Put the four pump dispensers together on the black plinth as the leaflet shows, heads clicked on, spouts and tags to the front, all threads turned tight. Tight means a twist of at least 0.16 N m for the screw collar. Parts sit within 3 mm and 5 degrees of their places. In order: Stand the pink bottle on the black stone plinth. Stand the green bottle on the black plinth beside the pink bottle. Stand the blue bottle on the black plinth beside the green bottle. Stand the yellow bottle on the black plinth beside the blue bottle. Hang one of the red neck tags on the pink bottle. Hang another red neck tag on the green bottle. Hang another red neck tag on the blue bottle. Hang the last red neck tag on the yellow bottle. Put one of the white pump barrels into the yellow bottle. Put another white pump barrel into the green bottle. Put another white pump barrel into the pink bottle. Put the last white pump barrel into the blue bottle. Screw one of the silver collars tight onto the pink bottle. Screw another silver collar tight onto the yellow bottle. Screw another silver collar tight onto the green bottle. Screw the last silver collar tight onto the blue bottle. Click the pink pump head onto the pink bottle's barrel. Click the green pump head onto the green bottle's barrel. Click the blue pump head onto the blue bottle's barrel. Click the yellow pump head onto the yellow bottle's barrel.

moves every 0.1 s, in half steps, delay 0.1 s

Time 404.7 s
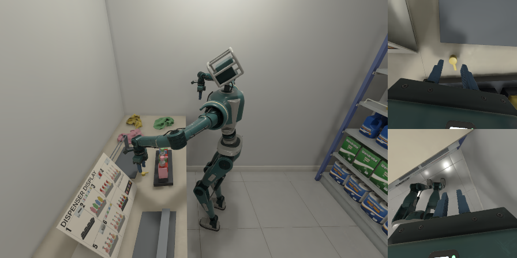C530 R521652657500600500521500598021e590611682 L424705474500600500515500599042e485624440

L507546503504500502500
L503546501
L500538500
L500526500
L500514500
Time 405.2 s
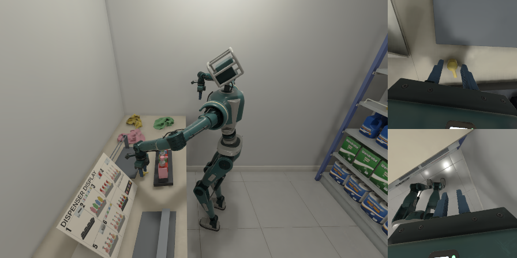C530 R521652657500600500521500598021e590611682 L425715474499600502516498599042e483627441

hold
hold
L500498500500500500472
hold
L500500500
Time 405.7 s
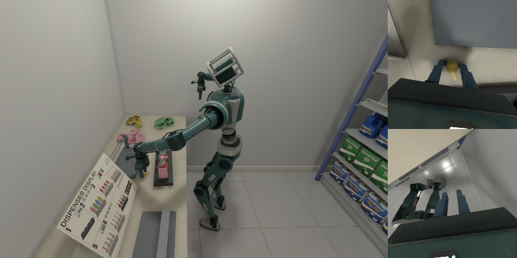C530 R521652657500600500521500598021e590611682 L425717474499600502516499599037e483627442

hold
hold
hold
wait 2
L501474502
L502444503500502500500
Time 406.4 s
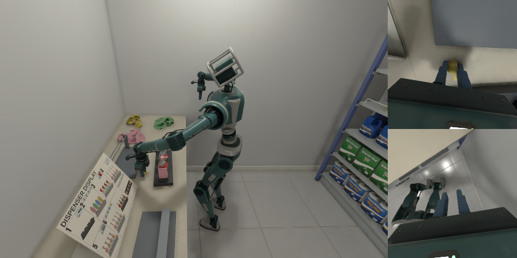C530 R521652657500600500521500598021e590611682 L425717474499600502516499599022e483627442

L504416510
L509402518500504500500
L511394521499504498500
L512394523499506498500e512476490
L513394525499506498500
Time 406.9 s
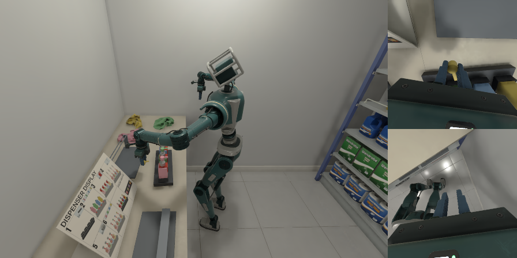C530 R521652657500600500521500598021e590611682 L427693478499600502519499598022e488622437

L513394525499506498500
L518398531499506498500
L521404541499506498500
L532422558499508498500
L543444575499508498500
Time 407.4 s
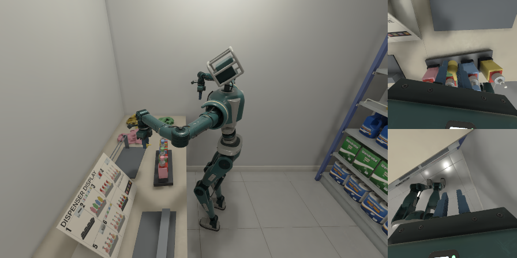C530 R521652657500600500521500598021e590610682 L432666487499600501525499597022e489618437

Re499500498 L550470586500506500500e473484522
L554488592500506500500e469482527
L555496593500506500500
L556500595499506498500
L555508593501506497500
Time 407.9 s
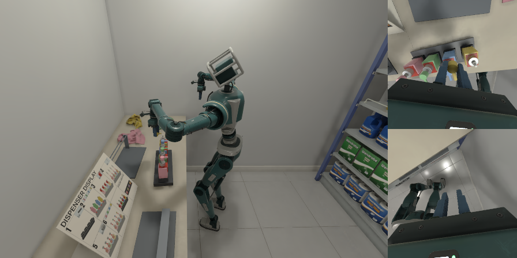C530 R521652657500600500521500598021e590610682 L446660510499600500531501595022e481614443

L549514585502504499500
L533526555
L515536524500502500500
L503526505
L500510500
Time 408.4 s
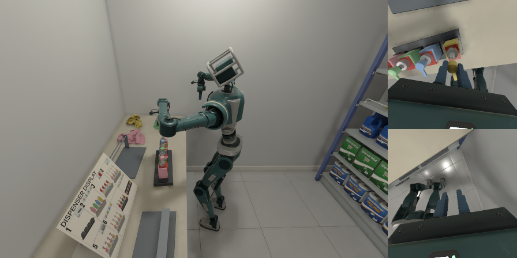C530 R521652657500600500521500598021e590610682 L455666525500600499533501594022e472614453

hold
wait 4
L493504500503498501500
L487508499504498500500
L487508499504498500500
L490506499
